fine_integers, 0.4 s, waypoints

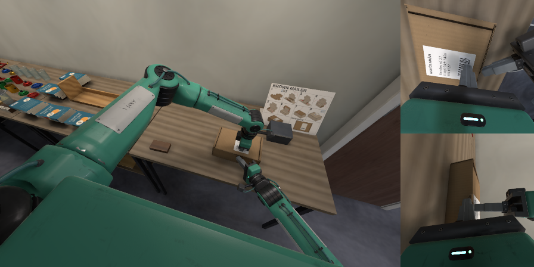R 533 -59 69, 75 62 -23, 18 15 97, 0. L 585 -62 89, 3 0 -100, -100 5 -3, 0. Base. Camera 128 21 710, 61 18 -77, 29 -96 0
53273,-5858,6943,9044,19190,15125,0,58491,-6247,8895,-21455,22580,-293,0,0,0,0

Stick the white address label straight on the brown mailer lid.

50417,-10793,9560,9414,19468,14637,3581,58154,-816,12592,-21283,22857,-108,3595,-5,-6,-2
